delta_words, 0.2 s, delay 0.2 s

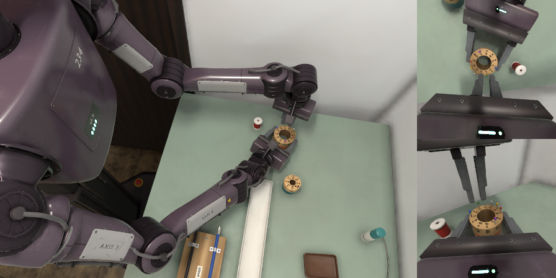R 214 863 441, 61 30 73, 76 0 -64, 69. L 219 816 471, 0 100 -1, -89 0 46, 13. Base. Camera 896, -4 89 45, 100 4 0

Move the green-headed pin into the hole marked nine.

R down 1 tipaway 0 close 10 L down 13 away 1 tipaway 1 B500500500
